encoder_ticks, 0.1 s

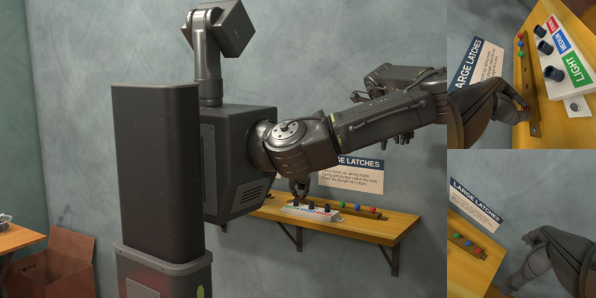R joints 124 55 -111 112 -101 69 -120, 535 -216 238, 0 0 -100, 100 0 0, 81, tips 13 -10 103, 18 89 104, 3 90 105, -11 90 102, -24 88 86. L joints 94 39 -115 103 51 -36 25, 565 98 25, 29 19 -94, -55 83 0, 1, tips 13 -29 104, 13 -48 106, 5 -37 56, -8 -34 51, -18 -33 46. Torso joints 629. Camera -734 -759 504, 72 66 -20, 67 -74 -3
3456,2675,787,3326,896,2835,678,81,13,-10,103,18,89,104,3,90,105,-11,90,102,-24,88,86,3119,2489,738,3225,2628,1634,2334,1,13,-29,104,13,-48,106,5,-37,56,-8,-34,51,-18,-33,46,629

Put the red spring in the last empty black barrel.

3456,2676,787,3327,896,2835,679,81,13,-10,103,18,89,104,3,90,105,-11,90,102,-24,88,86,3132,2491,740,3232,2643,1627,2328,0,13,-36,102,14,-41,103,5,-37,56,-8,-34,50,-17,-34,45,629
